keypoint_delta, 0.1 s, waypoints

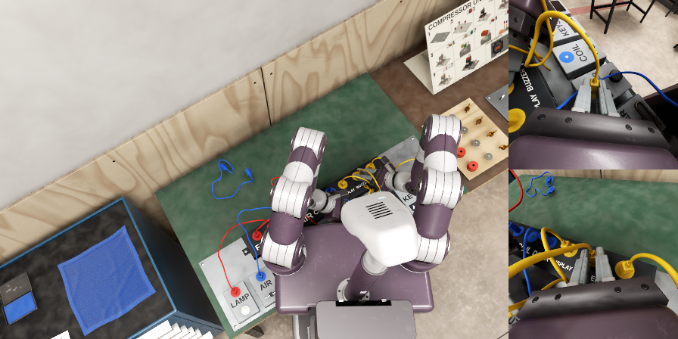R 207 1485 599, -71 58 41, 50 0 87, 15. L 186 1487 451, 81 57 -14, -17 -1 -98, 15. Base. Camera 1554, -11 91 39, 99 12 0

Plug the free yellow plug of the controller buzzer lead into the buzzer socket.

R501500501507499512493499487 L503501501503499515498498486 B500500500
